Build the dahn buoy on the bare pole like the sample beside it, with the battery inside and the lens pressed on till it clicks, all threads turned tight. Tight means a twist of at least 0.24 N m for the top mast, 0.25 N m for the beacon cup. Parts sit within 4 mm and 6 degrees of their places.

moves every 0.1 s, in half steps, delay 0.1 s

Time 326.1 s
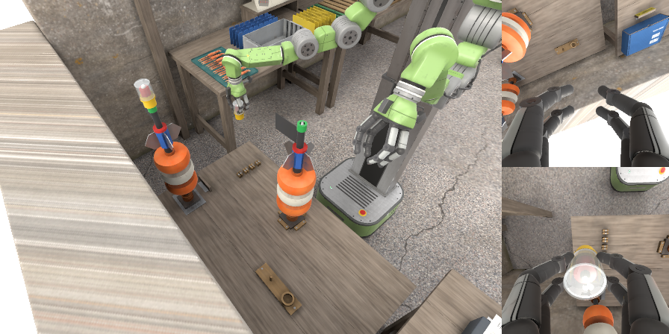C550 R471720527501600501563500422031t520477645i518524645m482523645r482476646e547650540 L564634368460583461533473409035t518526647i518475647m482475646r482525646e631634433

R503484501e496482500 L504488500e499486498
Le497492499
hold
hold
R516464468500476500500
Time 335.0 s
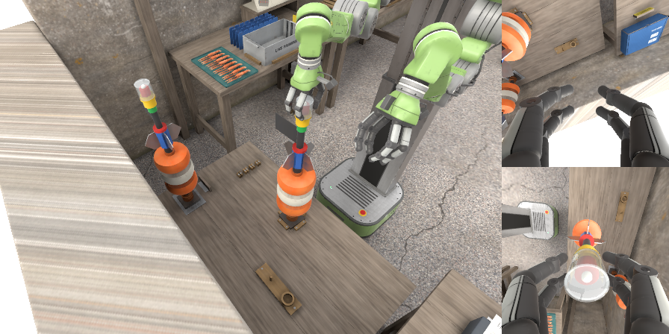C550 R531642424501600502446502416051t518467647i518533647m482533646r482468647e570602486 L565632368460583461533473409035t518526647i518475647m482475646r482525646e630633432

R502514506500390500500e499518498 Le497496499
R500516504500390500500e497516499 Le497494499
R500518504500390500500e498514501 Le497496499
R502518506500392500500e498516501 Le497496499
R502514506500392500500e500516500 Le497496499
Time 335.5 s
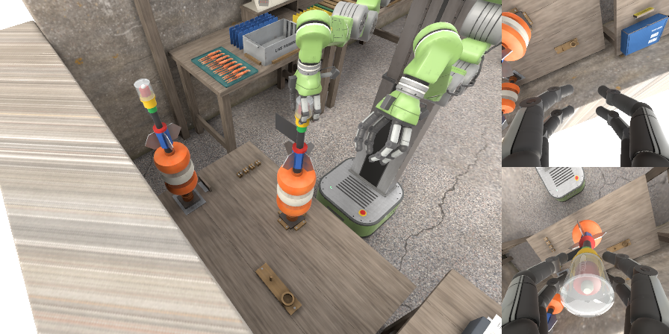C550 R531647424499600501543502410051t518467647i518533647m482533646r482467647e571607486 L565632368460583461533473409035t518526647i518475647m482475646r482525646e631632433

R504514505500390500500e498512501 Le497496499
R501510504500390500500e499506503
R502506506500392500500
R502502506500392500500
R501498504500390500500
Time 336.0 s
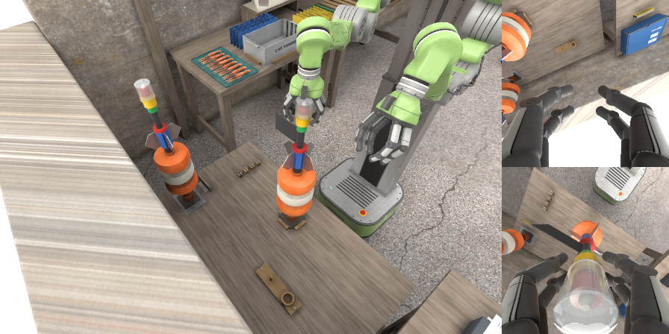C550 R531650424499600500599501489051t518467647i518533647m482533646r482467647e572607488 L565632368460583461533473409035t518526647i518475647m482475646r482525646e631632433

R501498504500390500500
R502498506500392500500
R500498506498392501500
R500498504498390501500
R501500504500390500500
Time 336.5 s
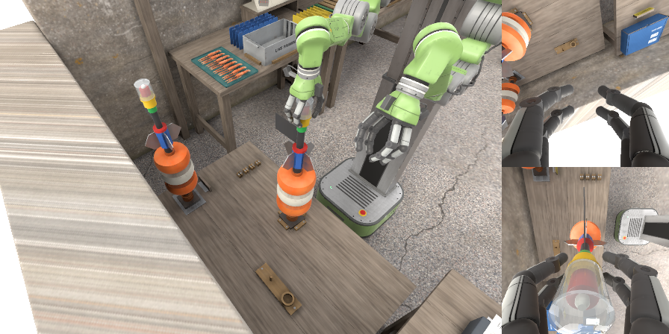C550 R531650424499600499561502579051t518467647i518533647m482533646r482467647e572604489 L565632368460583461533473409035t518526647i518475647m482475646r482525646e631632433

R501500504500392500500
R502498506500392500500
R502498506500390500500
R501498504500390500500
R501498504498394501500
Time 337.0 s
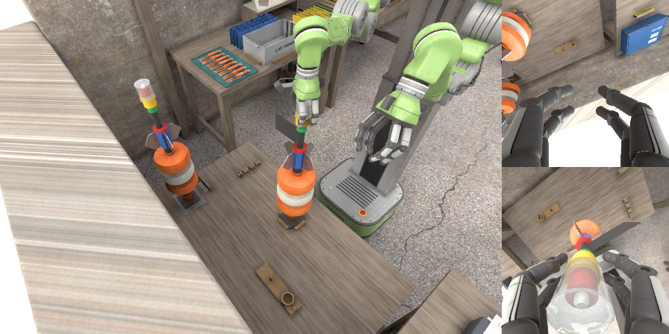C550 R531650424501600499474501596051t518467647i518533647m482533646r482467647e571604489 L565632368460583461533473409035t518526647i518475647m482475646r482525646e631632433

R502498506498406501500
R500500506500422500500
R500498504500454500500
R501498504500484500500
hold
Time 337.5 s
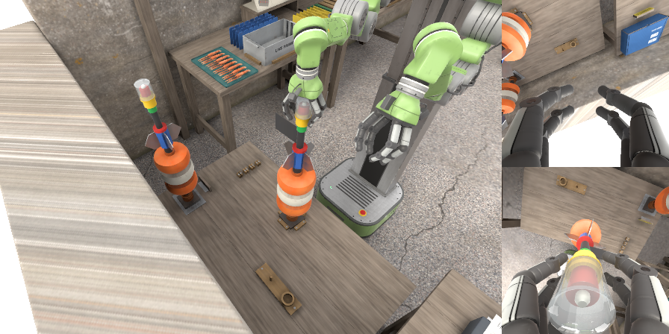C550 R531650424501600500414501551051t518467647i518533647m482533646r482467647e571603488 L565632368460583461533473409035t518526647i518475647m482475646r482525646e631632433

hold
hold
hold
R500500504
hold
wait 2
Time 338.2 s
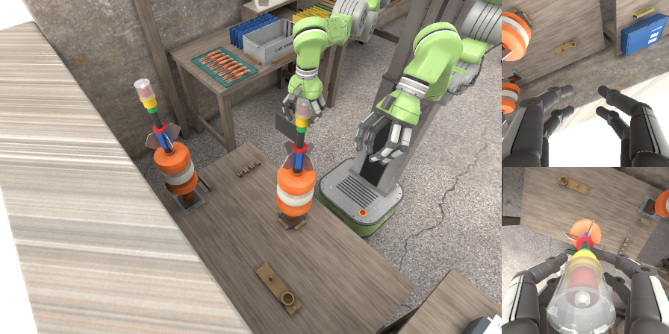C550 R531650424501600500414501551051t518467647i518533647m482533646r482467647e571603488 L565632368460583461533473409035t518526647i518475647m482475646r482525646e631632433

Rt500506500i500494500m500495500r500506500e496506495
R502498506500502500500t500512500i500489500m500489500r500511500
Rt500512500i500488500m500488500r500511500
R501498504500504500500t500507498i500489498m500490498r500510498
Rt500515494i500480492m500480492r500520492e494518496
R500498506498504501500t500520491i500473487m500475488r500526487
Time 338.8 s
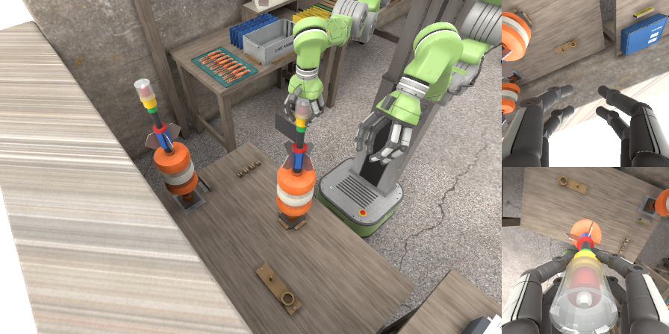C550 R531650423501600500415501553030t518476647i518522646m482520645r482479646e571605488 L565632368460583461533473409035t518526647i518475647m482475646r482525646e631632433

R500498506498504501500t500515494i500480491m500483493r500519492
Rt500516493i500477490m500481492r500521491
R500496506500504500500m500480492
Rt500519492i500473488m500476489r500525489
Rt500517493i500475489m500478490r500523490
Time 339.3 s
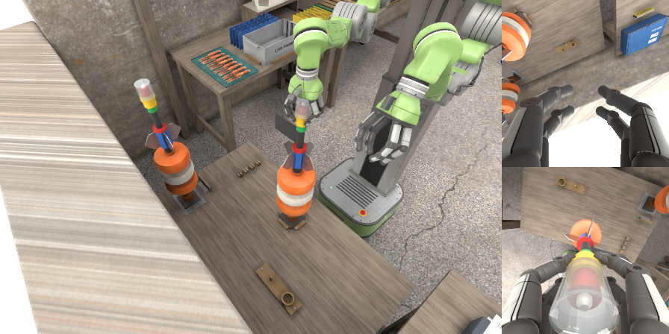C550 R531651424501600500417501555025t519479645i518520645m482518644r482482644e571606488 L565632368460583461533473409035t518526647i518475647m482475646r482525646e631632433

R502496506498510501500t499515494i500477490m500480492r500521491
R502496506498552501500t499518493i500474488m500477490r500525489
R502496506499594498500t499517493i500475489m500478491r500523490
R503496508499614498500t500515494i500477490m500480492r500521491
R503496508498616501500t500518492i500474488m500477489r500524489
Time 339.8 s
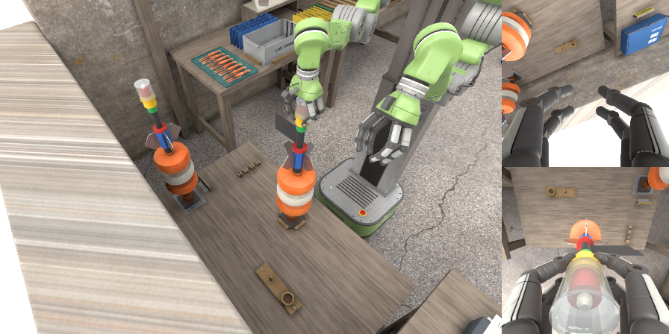C550 R531651423501600500451501587025t519479645i518520645m482518644r482482644e570610487 L565632368460583461533473409035t518526647i518475647m482475646r482525646e631632433

R503496508498616501500t500521491i500470486m500473487r500528487e497516499
R504496505498618501500t499522490i500469484m500471485r500530485e499504498
R504496505500618500500
R504496505500618500500e498504494
R502496506498618501500e499500498
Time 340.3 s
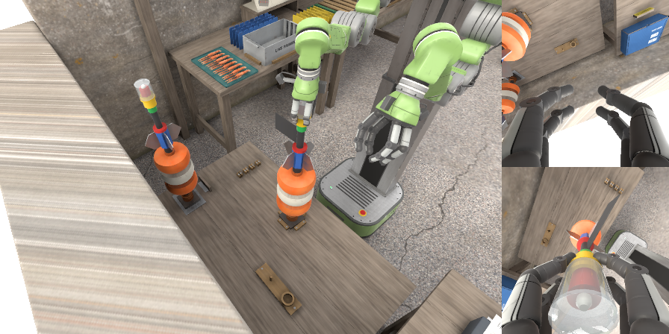C550 R531651423500600499555500583024t519479645i518519645m482517644r482482644e571613486 L565632368460583461533473409035t518526647i518475647m482475646r482525646e631632433

R502496506499616503500e499498498
R502496506501616502500e498498494
R502496506500618500500e497498492
R502496506498618501500e497498492
R502496506501618502500e497496492
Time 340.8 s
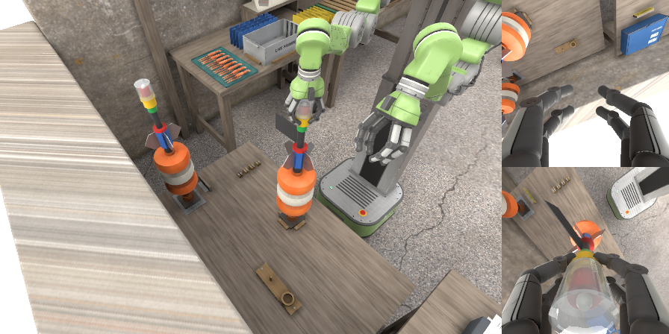C550 R531651423499600500599501489024t519480645i518519644m482517644r482482644e571613486 L565632368460583461533473409035t518526647i518475647m482475646r482525646e631632433

R502496506501616502500e497494491
R500496506501616502500e495494491
R500496506500618500500e495494491
R502496506500618500500e493490494
R502496506500618500500e495490493
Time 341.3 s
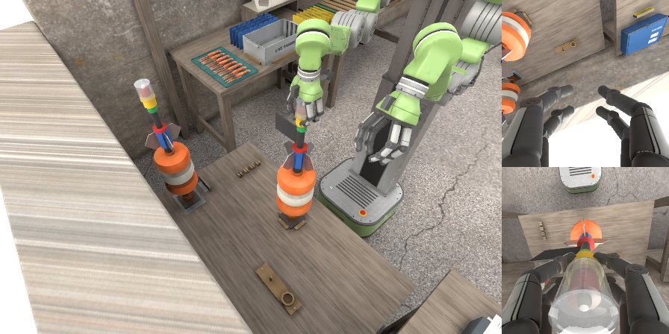C550 R531651423500600501536501407024t519480645i518519644m482517644r482482644e570612485 L565632368460583461533473409035t518526647i518475647m482475646r482525646e631632433

R502496506502618499500e493494494
R503496508502618499500e493496492
R500496506500616500500e494494496
R500496506500616500500e495494498
R503496508500614500500e493498498
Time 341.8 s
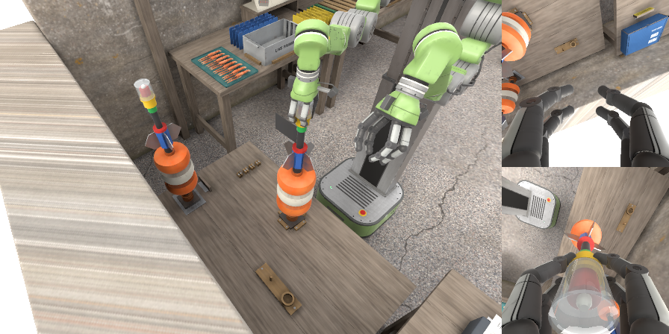C550 R531651423500600501434501425024t519480645i518519644m482517644r482482644e570612485 L565632368460583461533473409035t518526647i518475647m482475646r482525646e631632433

R503496508499604498500i501469484m501472485r501529485
R500496506499586498500i501469484m501472485r501529485
R500496506499550498500i501469484m501472485r501529485
Rt499519492i501473487m501475488r501526488
Rt499513496i502480492m502482493r502519493
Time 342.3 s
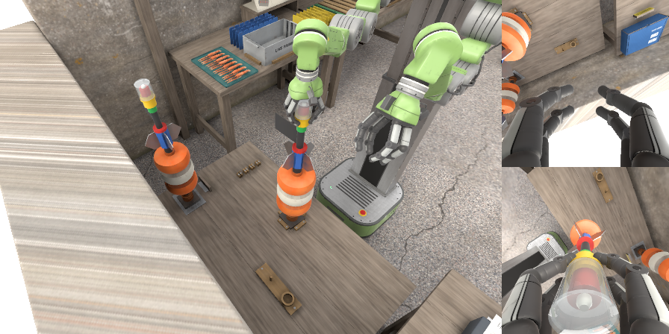C550 R531651423501600500401501487024t519480645i518519644m482517644r482482644e569614485 L565632368460583461533473409035t518526647i518475647m482475646r482525646e631632433

Rt499516493i502476489m502479490r502522490
Rt499510496i501484494m501486494r501515494
Rt500504498i500494498m500495498r500505498
R502496506500498500500t500500499i500501500m500501500r500501500
R502496506500496500500t500500499i500501500m500501500r500500499
R502496506499488498500t500499500i500501500m500502500r500499500
R502496506499452498500t500499500i500501500m500502500r500499500
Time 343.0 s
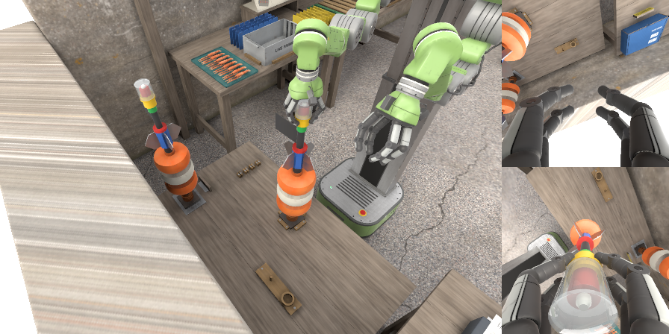C550 R531651423501600501401501485029t519477645i518522645m482519644r482479645e569614485 L565632368460583461533473409035t518526647i518475647m482475646r482525646e631632433

R502498506500414500500t500496500i500505500m500506500r500495500
R504498505500394500500t499494501i500507501m500509502r500493501
R504498505500390500500t499493501m500509502r500493501
R504498505500390500500t500497501m500505501
R504498505500390500500t500500501m500502501r500498501e500490500
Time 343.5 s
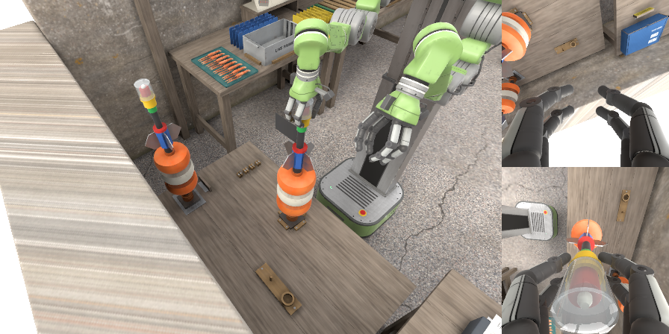C550 R531650423500600502437502422041t518470646i518528646m482528646r482472646e570610486 L565632368460583461533473409035t518526647i518475647m482475646r482525646e631632433

R504498505500392500500e499500498
R502498506500392500500e497502499
R502498506500390500500i500501500e498500501
R502498506500390500500e498500501
R502500506500390500500e498502501
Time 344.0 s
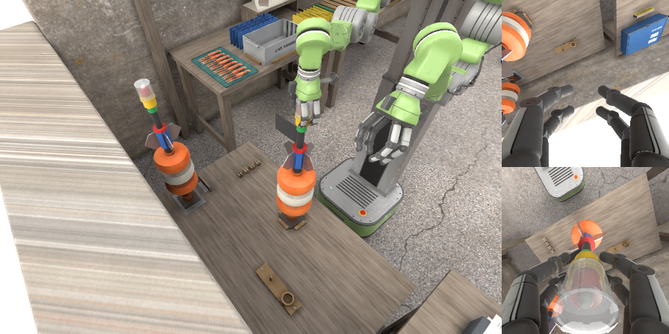C550 R531650423499600501543501410043t518470647i518529646m482530647r482470647e571609487 L565632368460583461533473409035t518526647i518475647m482475646r482525646e631632433

R502498506500392500500e498502501
R500498506500392500500e496502500
R500498506500390500500e496502500
R501498504500390500500e497504499
R501498504500392500500e497500499
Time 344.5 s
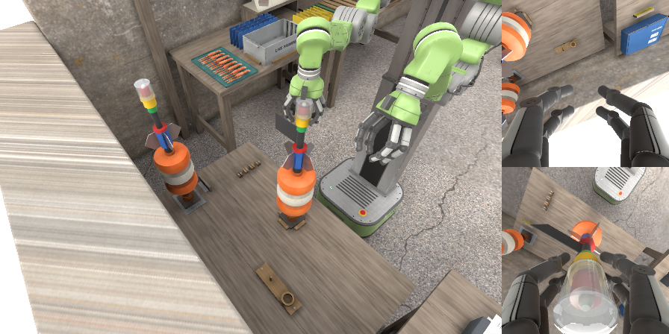C550 R531650424499600500599501490043t518470647i518530646m482530647r482470647e571609487 L565632368460583461533473409035t518526647i518475647m482475646r482525646e631632433

R502498506500390500500e497500499
R502498506500390500500e498502501
R502500506500392500500e497502499
R501498504500390500500e496500500
R501498504500390500500e496500500
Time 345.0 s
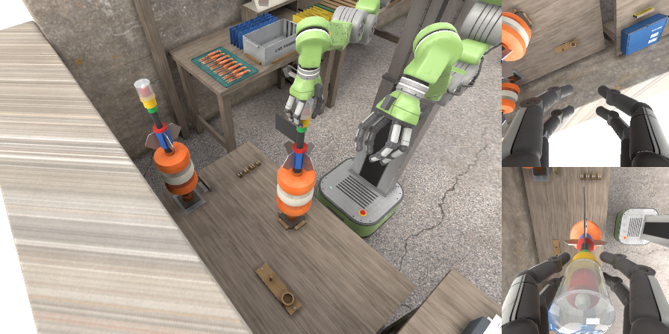C550 R531650424500600499561501579043t518470647i518530646m482530647r482470647e571609487 L565632368460583461533473409035t518526647i518475647m482475646r482525646e631632433

R500498504498390501500e496498500
R500498506498390501500e496500500
R502498506500390500500e495502498
R501498504500392500500e496498495
R501498504500394500500e497496497
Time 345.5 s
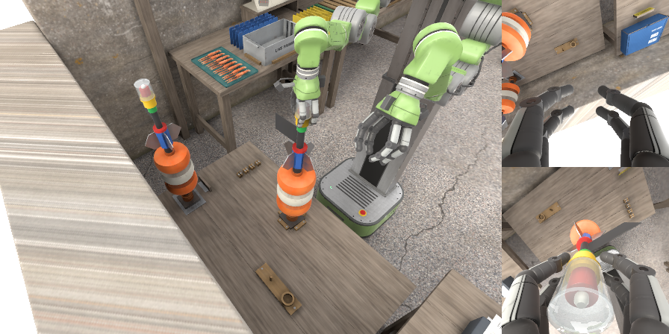C550 R531650424501600499464501593043t518470647i518530646m482530647r482470647e571609487 L565632368460583461533473409035t518526647i518475647m482475646r482525646e631632433

R502500506500404500500
R502500506500420500500e497500497 Le497498497
R501498504498454501500
R501500504500484500500
R501498504500498500500
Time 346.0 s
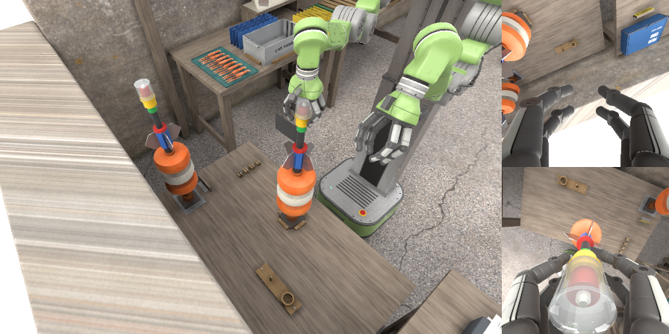C550 R531650424501600499414501550043t518470647i518530646m482530647r482470647e570608487 L565632368460583461533473409035t518526647i518475647m482475646r482525646e631632433

R502498506
hold
hold
Rt500503500i500498501m500497500r500503500
R501498504500502500500t500505500i500492501m500495500r500505500
R501498504500504500500t500505500i500496500m500495500r500505500
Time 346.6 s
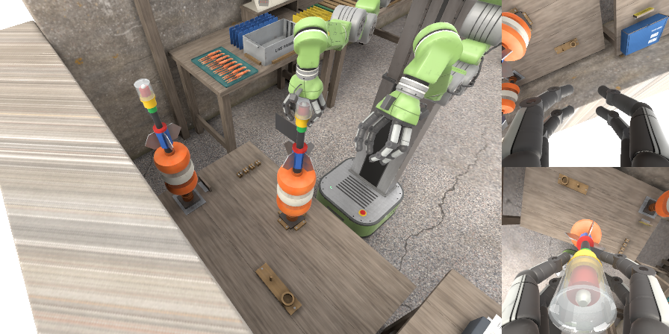C550 R531650424501600500414501550041t518472647i518529647m482528647r482472647e570608487 L565632368460583461533473409035t518526647i518475647m482475646r482525646e631632433

R501498504500504500500t500505500i500494500m500495500r500505500
R502498506500504500500t500501500i500496500m500495500r500505500
Rt500504499i500495499m500495499r500504499
R500500506498504501500t500512496i500483494m500484494r500515495
R500500506498512501500t500517494i500478491m500480492r500520492
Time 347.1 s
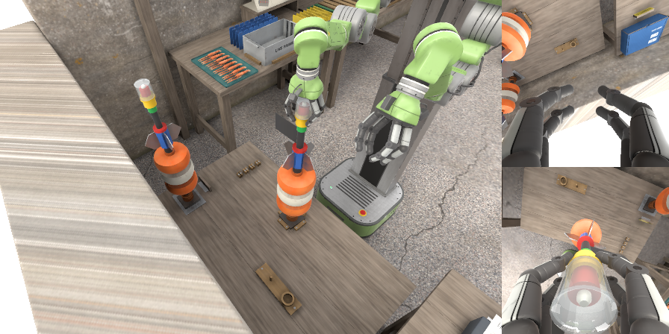C550 R531650424501600500415501553031t518476647i518522647m482521646r482479646e571609487 L565632368460583461533473409035t518526647i518475647m482475646r482525646e631632433

R502498506500550500500t500514495i500482493m500485494r500516494
R501496504500592500500t500516494i500479492m500485494r500517493
R501496504500614500500t500518493i500476490m500482492r500520491e497512497
R502496506498618501500t500520492i500473488m500479491r500523490
R500496506498618501500t499522491i500470486m500476489r500526488e497506499
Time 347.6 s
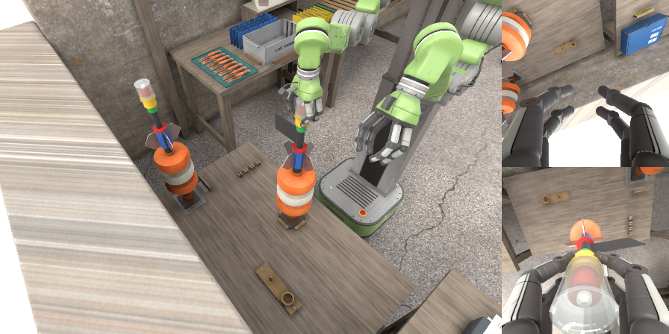C550 R531651423500600500469501595027t519478646i518521646m482517645r482482645e571613486 L565632368460583461533473409035t518526647i518475647m482475646r482525646e631632433

R500496504497618499500t499524489i500466483m500473486r500528486e497498497
R501496504497618499500i500467484m500474487r500527487e497498497
R500496504498618501500t499522490i500469485m500475488r500525488e499502496
R501496504498618501500t499521491m500476489r500524489e499502496
R502496506499618503500e499502496
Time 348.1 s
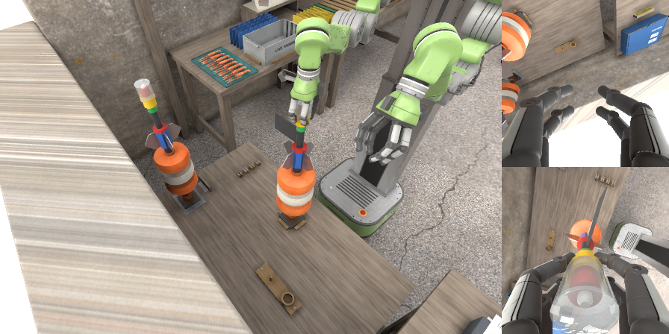C550 R531651423500600499570500571026t519479646i518521646m482516644r482483644e571612486 L565632368460583461533473409035t518526647i518475647m482475646r482525646e631632433

R500496506499618503500e499500496
R500496506499618503500e498500494
R500496506499618503500e497500492
R500496506499618503500e497498492
R500496506501618502500e497498492
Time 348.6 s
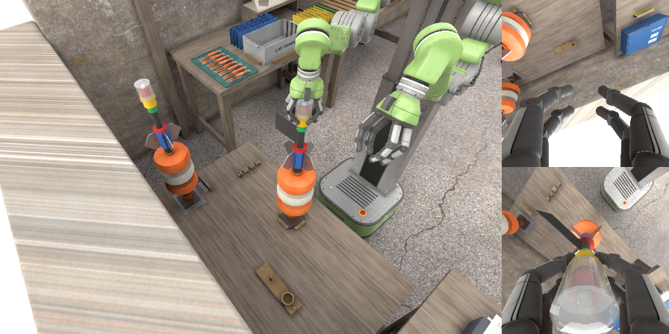C550 R531651423499600500595501470026t519479646i518521646m482516644r482483644e570612486 L565632368460583461533473409035t518526647i518475647m482475646r482525646e631632433

R501496508501618502500e495494493
R501496508501618502500e496494495
R501496508501618502500e495494493
R503496508503620501500e495492493
R503496508502618499500e495492493
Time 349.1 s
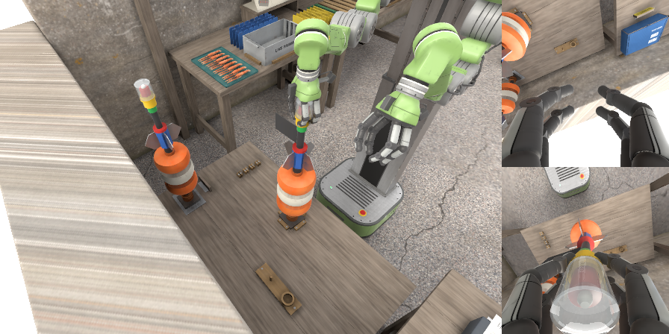C550 R530651423500600501516501401026t519479646i518521646m482516644r482483644e570612485 L565632368460583461533473409035t518526647i518475647m482475646r482525646e631632433

R503496508502618499500e496494495
R503496508502618499500e496494495
R503496508502618499500e496496495
R503496508502616499500e495500498
R502496506501604497500m500477490
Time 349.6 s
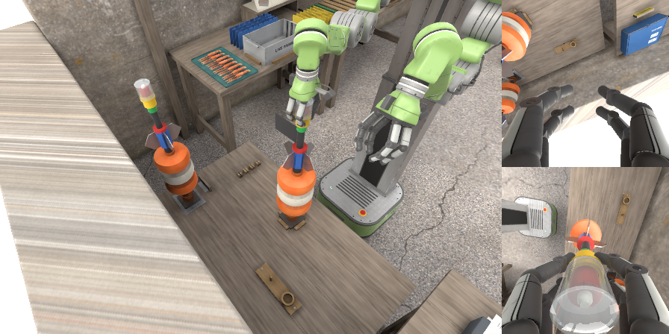C550 R531651424500600501419501441026t519479646i518521646m482516644r482483645e570613486 L565632368460583461533473409035t518526647i518475647m482475646r482525646e631632433

R502496506499584498500
R502496506499550498500
Rt500519492i500473488m500481492r500520491
Rt500515494i500479491m500486495r500514494
Rt499516494i500476490m500485494r500516493
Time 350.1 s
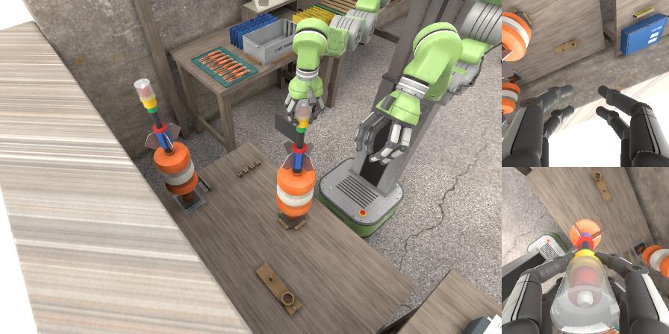C550 R531651423500600500401501488026t519478646i518521646m482516644r482483645e569615485 L565632368460583461533473409035t518526647i518475647m482475646r482525646e631632433

Rt499519492i500472487m500481492r500520491
Rt499518493i500474489m500482493r500519492
Rt499516494i501476490m501485494r501516494
R503494508
hold
R502494506
hold
Ri501477491m501486495
Rt500508497i500488496m500493497r500508497
R502494506499498498500t501500500i500499500m500499500r500501500
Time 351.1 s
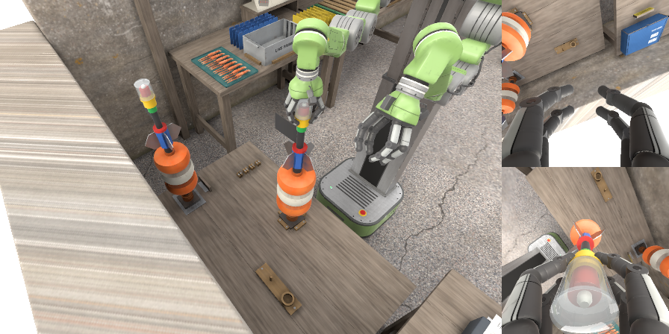C550 R531651424501600500401501488027t519478646i518521646m482517645r482482645e569615485 L565632368460583461533473409035t518526647i518475647m482475646r482525646e631632433

Rt500499500i500501500m500501500r500499500
R502496506500496500500t499499500i500501500m500501500r500499500
R502496506500472500500t499499500i500502500m500502500r500499500
R501496504500432500500t500498500i500502500m500503500r500498500
R501498504500402500500t500494500i500506500m500510501r500492500
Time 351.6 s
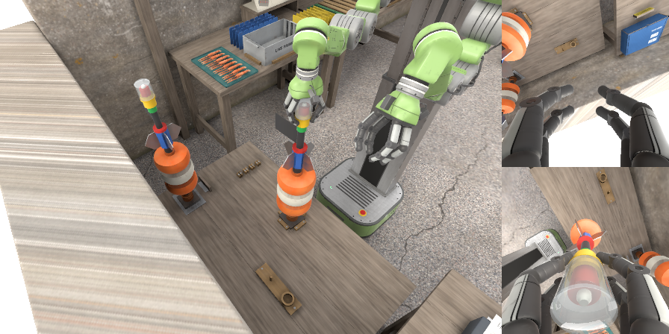C550 R531650424501600501407501463034t519474647i518524646m482520645r482479646e569613485 L565632368460583461533473409035t518526647i518475647m482475646r482525646e631632433

R501500504500392500500t500494500m500512501r500490500
R502500506500390500500m500508501e501470504 Le497502497
R504498505500390500500t499500500r500496501e501478502
R504498505500390500500t500501500r500499501e499496496
R502502506500392500500e498506494
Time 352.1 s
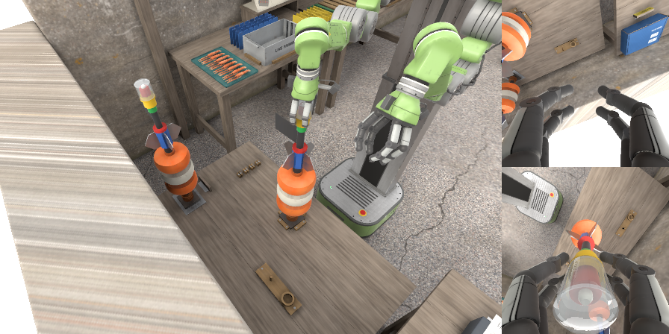C550 R531650423500600501483501401044t518469647i518529646m482530646r482469646e571609486 L565632368460583461533473409035t518526647i518475647m482475646r482525646e631633433

R501500504500392500500
R503498503500390500500e499496498
R504498505500390500500e500502500
R503500508500392500500e500504500
R502498506500390500500e497502499
